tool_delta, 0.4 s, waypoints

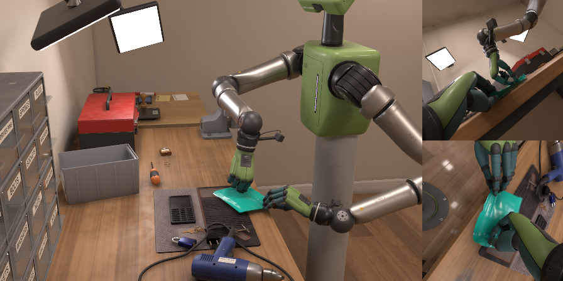R 94 682 1455, -23 85 48, 1 49 -87, 0, tips 14 45 124, 17 59 123, 6 44 73, -10 41 65, -21 40 58. L 176 694 1351, -82 47 33, 43 89 -18, 0, tips 19 -47 122, 22 -60 127, 4 -55 125, -13 -49 122, -27 -51 109. Camera 706, 0 34 94, 100 0 0

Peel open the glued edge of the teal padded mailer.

R498496504500500501500t503523489i502483493m500500496r500500496l501501496 L499501499500500500500t500477488i497522491m500508496r500499500l500500500
